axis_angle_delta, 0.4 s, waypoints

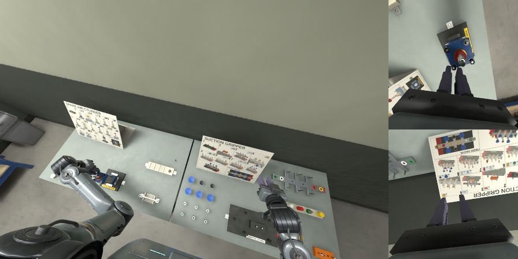R 363 -300 314, 71 0 -71, 0 100 -1, 30. L 177 628 169, 1 0 -100, -85 52 -1, 13. Base. Head 15 64. Camera 220 16 992, 42 11 -90, 26 -97 0

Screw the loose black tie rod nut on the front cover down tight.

right position: 0.0 0.0 0.0
left position: -1.0 0.0 0.0; rotation: 0.00 0.01 1.00 55.1
base: 0.0 0.0 0.0
head: 0.1 0.0
